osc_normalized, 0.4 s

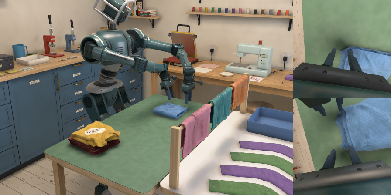R 390 172 844, 32 4 -95, 2 -100 -4, 40. L 518 179 839, 2 3 -100, 2 -100 -3, 40. Base. Camera 1342 -1572 1534, -52 79 -33, 83 55 0

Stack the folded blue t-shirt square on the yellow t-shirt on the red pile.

[0.003, -0.072, 0.064, -0.033, 0.010, 0.001, 0.27, -0.009, -0.071, 0.066, -0.021, 0.016, 0.001, 0.28, 0.000, 0.000, 0.000]
